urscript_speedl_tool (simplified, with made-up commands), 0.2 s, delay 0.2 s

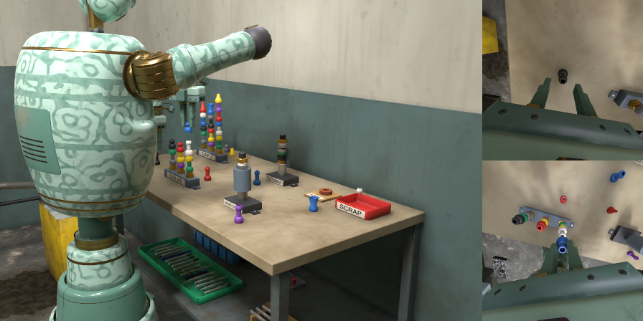R -175 282 1574, 0 100 -1, 90 -1 -43, 18. L -336 419 1855, -1 100 -1, 57 0 -82, 44. Base. Camera 1347, 0 25 97, 100 1 0

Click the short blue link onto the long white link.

right: speedl(in_tool([-0.005, -0.003, 0.074, 0.01, -0.02, 0.00]), a=5)
right: rq_move(255)
left: speedl(in_tool([0.003, 0.003, 0.078, 0.00, 0.00, 0.00]), a=5)
left: rq_move(153)
set_base([0.000, 0.000, 0.00])
